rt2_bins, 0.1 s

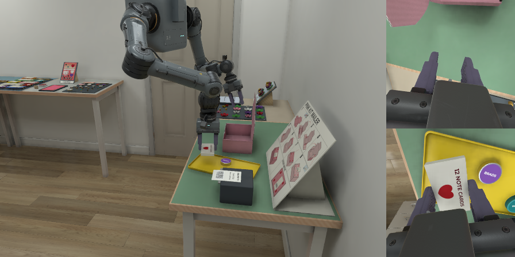R 397 -284 79, 0 0 -100, 92 40 0, 55. L 379 155 151, 35 -3 -94, -93 -15 -34, 40. Base. Camera 846 -1294 605, -42 83 -37, 89 45 -1

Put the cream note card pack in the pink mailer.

0 129 132 130 128 127 112 115 128 128 128 128 128 128 147 128 128 128
